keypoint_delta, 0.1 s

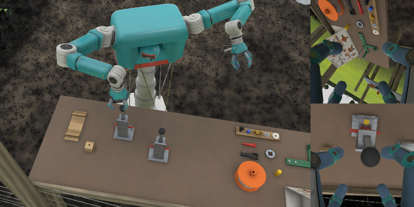R -112 1320 891, 2 100 -4, 66 -4 -75, 69, tips 0 -41 123, 41 0 123, 0 41 123, -41 0 123. L 548 1266 1126, 35 70 -62, -34 71 62, 74, tips 0 44 123, 43 0 123, 0 -43 123, -43 0 123. Base. Camera 2458, 4 83 56, 100 -5 0

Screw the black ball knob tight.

R456477511505508476510487471t500500500i501500500m500501500r499500500 L499500500499503503502496498t500500500i500500500m500500500r500500500 B500500500
